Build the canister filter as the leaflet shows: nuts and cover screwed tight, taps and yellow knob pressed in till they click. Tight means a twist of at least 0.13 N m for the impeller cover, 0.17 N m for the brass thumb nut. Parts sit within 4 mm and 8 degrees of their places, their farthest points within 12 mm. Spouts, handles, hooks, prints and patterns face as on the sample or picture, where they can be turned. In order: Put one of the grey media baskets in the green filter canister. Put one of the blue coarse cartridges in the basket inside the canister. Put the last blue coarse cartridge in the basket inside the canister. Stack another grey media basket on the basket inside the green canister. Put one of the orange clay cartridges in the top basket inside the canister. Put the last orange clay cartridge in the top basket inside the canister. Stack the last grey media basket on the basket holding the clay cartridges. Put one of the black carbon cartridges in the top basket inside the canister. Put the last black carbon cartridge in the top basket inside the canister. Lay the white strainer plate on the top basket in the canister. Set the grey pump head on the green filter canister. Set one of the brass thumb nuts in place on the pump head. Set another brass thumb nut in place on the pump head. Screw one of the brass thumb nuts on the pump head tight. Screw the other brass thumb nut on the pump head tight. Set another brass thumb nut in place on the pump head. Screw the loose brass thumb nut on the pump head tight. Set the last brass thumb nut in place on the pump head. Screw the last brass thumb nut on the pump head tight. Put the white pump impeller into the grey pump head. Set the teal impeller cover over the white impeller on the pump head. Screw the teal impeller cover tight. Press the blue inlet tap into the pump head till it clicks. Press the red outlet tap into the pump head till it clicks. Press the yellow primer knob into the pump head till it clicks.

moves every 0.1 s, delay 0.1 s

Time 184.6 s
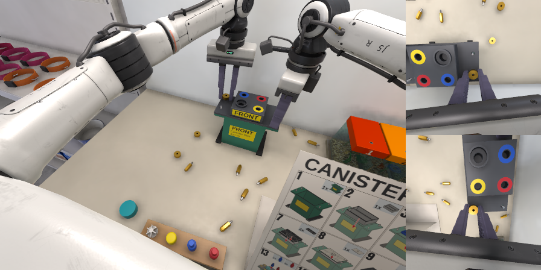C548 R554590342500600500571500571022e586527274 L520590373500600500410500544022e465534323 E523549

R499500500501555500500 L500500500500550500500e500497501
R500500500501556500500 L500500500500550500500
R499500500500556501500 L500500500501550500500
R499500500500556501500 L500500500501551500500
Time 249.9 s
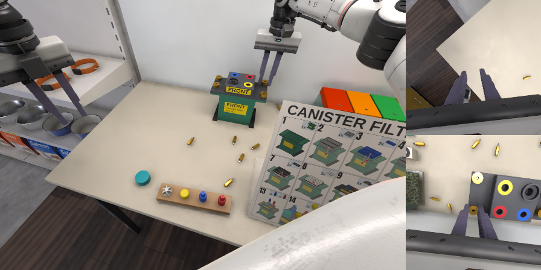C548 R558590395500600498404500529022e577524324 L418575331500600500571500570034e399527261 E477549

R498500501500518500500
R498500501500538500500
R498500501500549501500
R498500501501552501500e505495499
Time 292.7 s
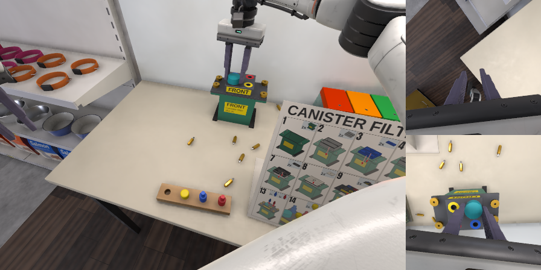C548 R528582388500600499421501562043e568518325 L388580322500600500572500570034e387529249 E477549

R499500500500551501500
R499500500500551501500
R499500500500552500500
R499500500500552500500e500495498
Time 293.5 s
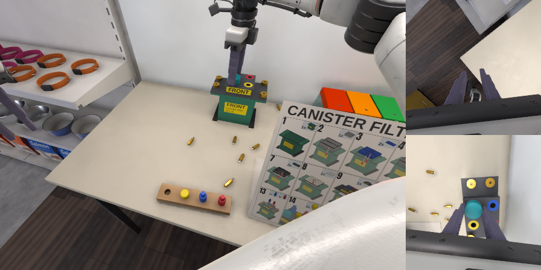C548 R528582388500600500570500572043e569516325 L388580322500600500572500570034e387529249 E477549

R499500500500552501500
R499500501500552500500
R499500501500552500500e497495498
R499500501500552501500
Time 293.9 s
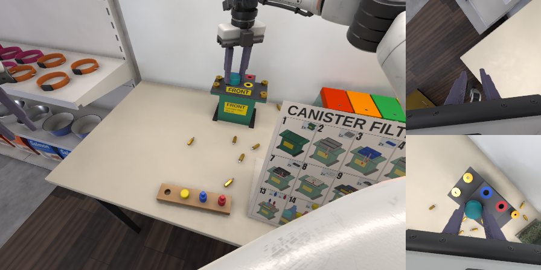C548 R527582388500600500599500511043e568515324 L388580322500600500572500570034e387529249 E477549

R499500501500551500500 L500500500
R499500501501551500500
R499500501501552500500
R500500501500552500500
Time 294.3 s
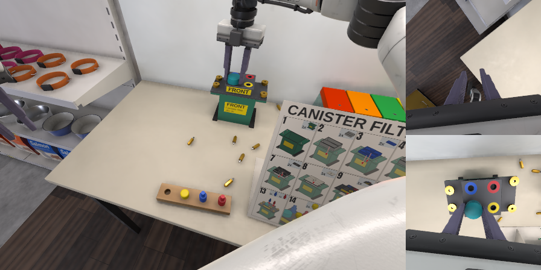C548 R527582388500600500578500437043e567514324 L388579322500600500572500570034e387529249 E477549

R500501501500551500500
R500500501501551500500
R500500501501552500500e498495499
R500501501500552501500
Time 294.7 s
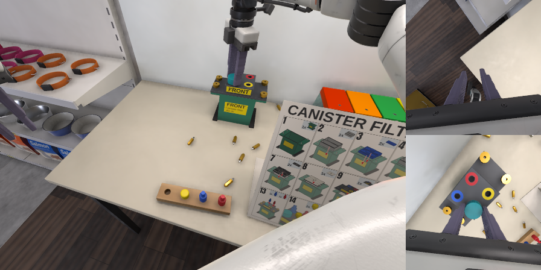C548 R527582388501600500511500401043e566513324 L388579322500600500572500570034e387529249 E477549

R500500501500540501500
R500500501500520500507
hold
hold
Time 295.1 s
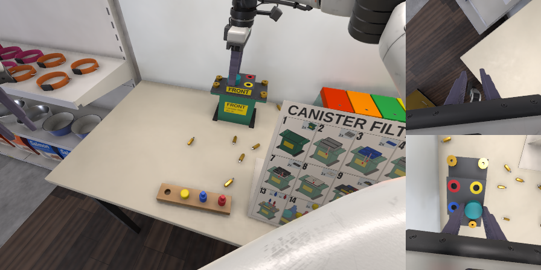C548 R527582388500600499465500406044e566512324 L388579322500600500572500570034e387529249 E477549

hold
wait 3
R500500500501500500490
hold
R500500500501505499500
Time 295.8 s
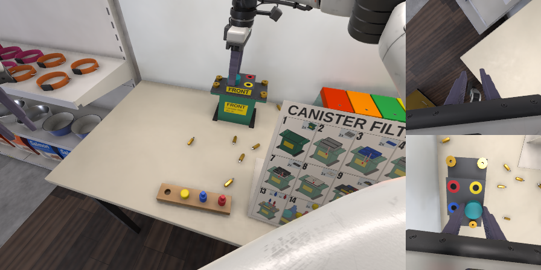C548 R527582388500600499465499406043e566512324 L388579322500600500572500570034e387529249 E477549

R500500501501513500500
R501500500501514500500
R501500500500509500500
hold
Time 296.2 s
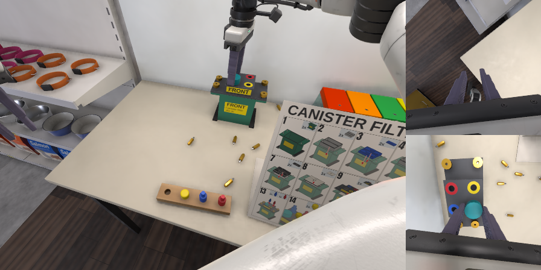C548 R527582388500600500453500412043e566512324 L388579322500600500572500570034e387529249 E477549

hold
R500500501500500500510
hold
hold
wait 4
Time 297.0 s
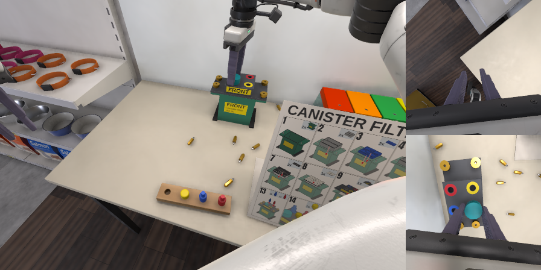C548 R527582388500600500452500413043e566512324 L388579322500600500572500570034e387529249 E477549

hold
hold
hold
R499498499
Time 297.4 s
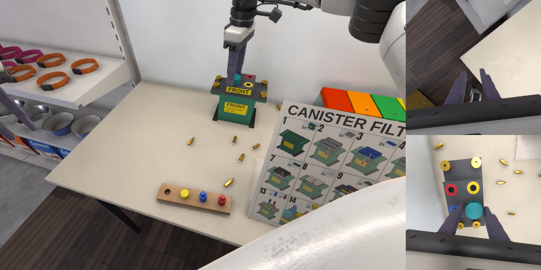C548 R527582388500600500451500413053e566512324 L388579322500600500572500570034e387529249 E477549

R500490499
R499480497500499500475
R494477483500493500500
R490480466500486500500e522477488
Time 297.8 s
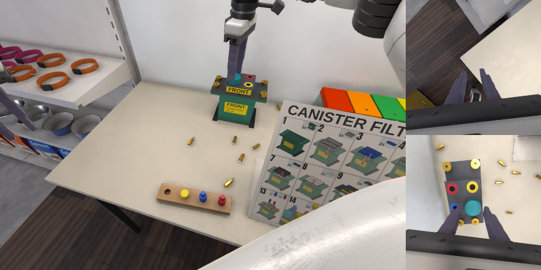C548 R526575385500600500455500410053e568508322 L388580322500600500572500570034e387529249 E477549

R488487457500482500500
R486495452499482500500
R485503452499482500500
R486508452499482500500
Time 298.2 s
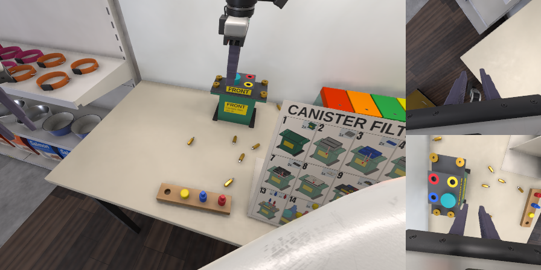C548 R521572365501600501481501402028e578501317 L388579322500600500572500570034e387529249 E477549

R486513453499481500500
R486516454499481500500
R486519454499482500500
R486520455499482500500
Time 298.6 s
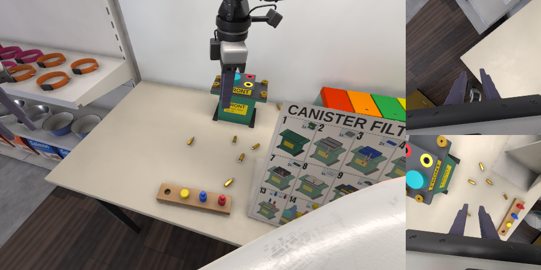C548 R515579344501600501510501400028e583501315 L388579322500600500572500570034e387529249 E477549

R487522456499482501500
R487523457499482501500
R487523457499482500500e490500504
R487524457499482500500e485499505
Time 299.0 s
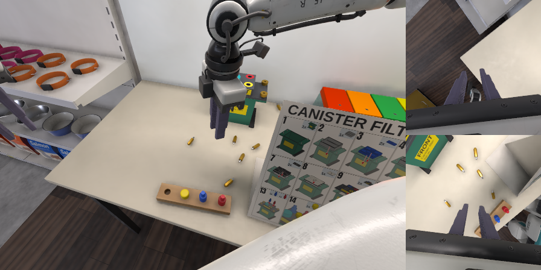C548 R509589325500600501537501407028e581501317 L388579322500600500572500570034e387529249 E477549

R488524457499482500500
R488524457499482500500
R487523458499482500500
R488521462499483500500
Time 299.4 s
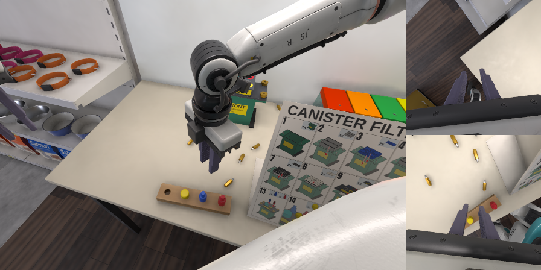C548 R504600306501600501561500421028e571503320 L388580322500600500572500570034e387529249 E477549

R491516471500487501500
R495511481500492501500
R498505490
R499501497499499500500
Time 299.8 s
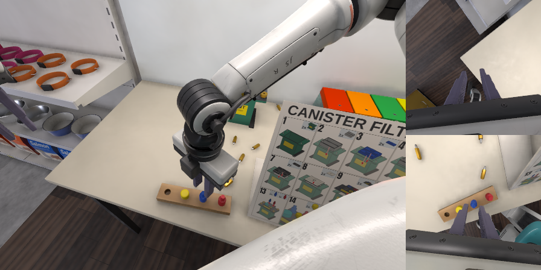C548 R501605297500600501571501430028e563504321 L388580322500600500572500570034e387529249 E477549

hold
hold
R500508501
R500515501
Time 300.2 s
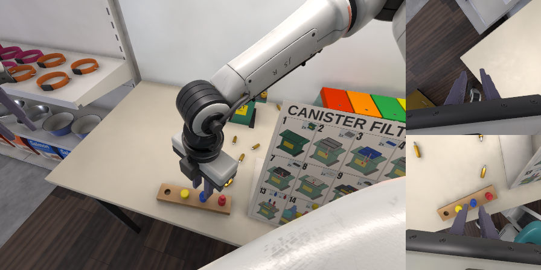C548 R501606297500600500572500430028e563505322 L388580322500600500572500570034e387529249 E477549

R500516501
R500514501
R500512500
R500510500
